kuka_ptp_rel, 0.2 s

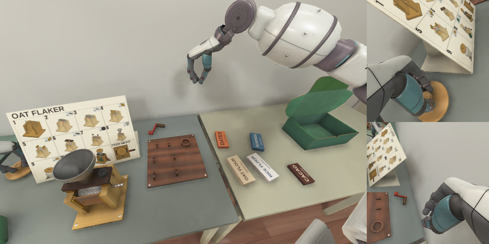R joints 111 78 -66 112 91 -70 5, 667 -386 314, 2 -2 -100, 87 50 0, 4, tips 21 46 153, 30 70 154, 6 71 155. L joints 104 52 -86 62 119 -59 -64, 856 415 27, 0 0 -100, -47 88 0, 18, tips 21 -36 154, 30 -72 155, 6 -75 155. Torso joints 434. Base. Head -30 41. Camera 210 -43 567, 65 -38 -66, -51 -86 0

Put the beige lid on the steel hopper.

R: GRIP(4.3)
L: GRIP(1.9)
L: SET_thumb({thumb_x 1.0, thumb_y -6.9, thumb_z -2.5})
L: SET_index({index_x -0.8, index_y 2.9, index_z -1.6})
L: SET_middle({middle_x -0.1, middle_y 0.2, middle_z -1.1})
